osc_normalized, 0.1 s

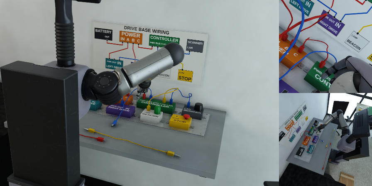R 544 -133 117, 14 30 -94, 99 -4 14, 16, tips 12 19 104, 13 59 105, 5 37 62, -8 34 55. Base. Camera -863 -573 735, 88 28 -38, 32 -95 5

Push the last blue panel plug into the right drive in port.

[-0.071, 0.033, 0.011, 0.014, -0.008, 0.160, 0.60, 0.000, 0.000, 0.000, 0.000, 0.000, 0.000, 0.000, 0.000, 0.000, 0.000, 0.000, 0.000, 0.000, 0.000, 0.000]
